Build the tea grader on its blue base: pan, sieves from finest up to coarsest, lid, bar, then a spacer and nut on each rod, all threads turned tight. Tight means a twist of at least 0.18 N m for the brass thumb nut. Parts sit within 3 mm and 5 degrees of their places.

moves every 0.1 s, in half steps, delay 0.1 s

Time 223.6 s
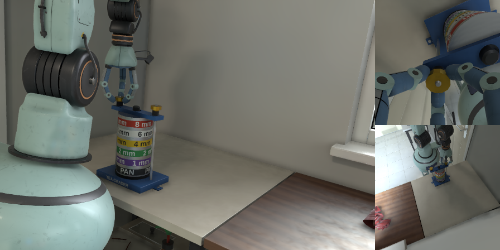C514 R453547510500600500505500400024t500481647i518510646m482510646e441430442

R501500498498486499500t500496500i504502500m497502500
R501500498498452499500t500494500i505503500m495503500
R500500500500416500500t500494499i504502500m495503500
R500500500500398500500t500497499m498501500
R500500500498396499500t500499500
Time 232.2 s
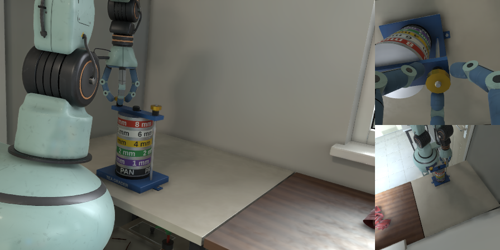C514 R453547509500600500471500596036t500474647i523513646m478513646e441430442

R500500500500500500500
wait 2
R499500502500504500500t500506500i496498500m503498500
R499500502500506500500
R500500500500506500500t500506499i496498500m504498500
R500500500500514500500t500501499i496498500m504498500
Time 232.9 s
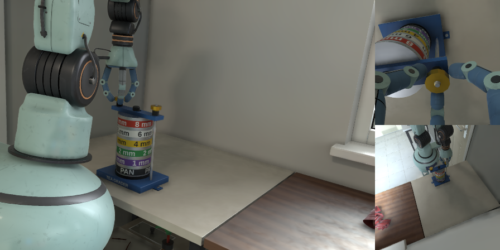C514 R453547509500600500474500596029t500478647i520511646m480511646e442430442

R500500500500550500500i496498500
R500500500500588500500i500501500m504498500
R500500500500604500500t500505498i494498497m505497497
R500500500502610501500t500510497i487495494m510492494
R500500500502608501500t500514494i482490490m515488490
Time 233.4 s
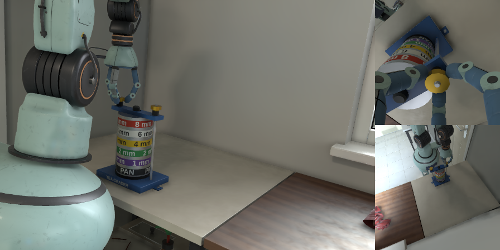C514 R453547510500600500539500592025t500479646i518509646m485513646e442430442

R498500499500610500500t500514494i483492491m513485491
R498500499500610500500m510484492
R500500500502610501500i482495492m509482493
R500500500502610501500i482499492m508480492
R500498497500602500500i481503493m507479492
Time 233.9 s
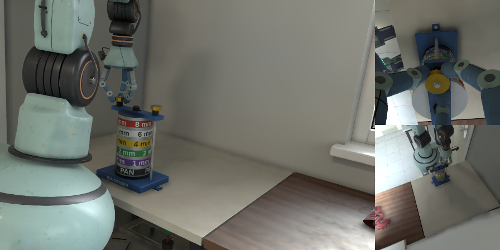C514 R453547510500600500599500516022t500481646i518502645m489516645e442431442

R498498499500566500500i480504493m506478492
R498498499500526500500t500513494m505477492
hold
Ri479506493m505476492
R501500498500506500500t500513494i478506492m506475491
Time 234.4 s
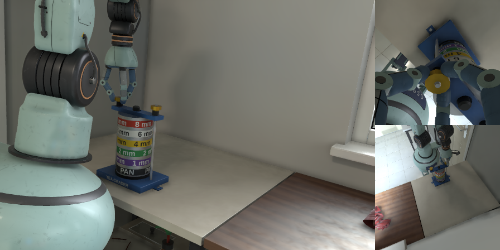C514 R453547510501600500597499477022t500481646i519503645m489516645e442431442

R501500498500534500500
R498498499500562500500t501514493i477506491
R498500499502576501500
R500500497502574501500
R500498497500548500500
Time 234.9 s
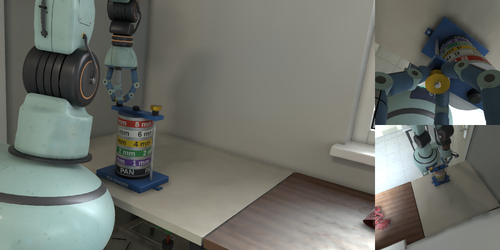C514 R453547510500600500578500437022t500481645i518503645m487515645e442430442

R500500497500520500500
hold
R501498498
Rt501510495i482504494m507482493
Rt500504498i495501498m503495498
R500496497t500499500i501501500m499500500
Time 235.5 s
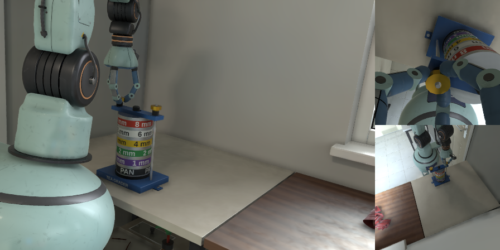C514 R452547510500600500568500427023t500481645i519500645m489517645e442431442

Rt500497500i502503500m496501500
Rt500495500i503504500m494501500
Rt500494500i504507501m492500501
R500494500500498500500i504508501m492498501
R500480500500488500500t500498501i500509501m494497501
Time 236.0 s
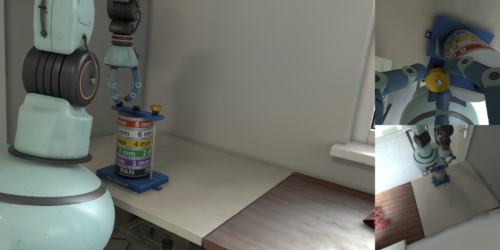C514 R452546509500600500568500427035t500474646i525507646m481517646e441430441

R501466498500476500500m496497501
R505462496498458499500
R510468493498438499500
R519474487500424500500
R527478480500416500500m500499500
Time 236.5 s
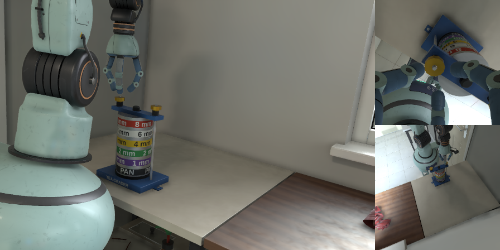C514 R456537507500600501596500472037t500474647i523513646m477514647e439430435

R531482478498410499500i500501500
R535488476498404499500
R537492475498404499500
R536494474498404499500
R536496474498404499500
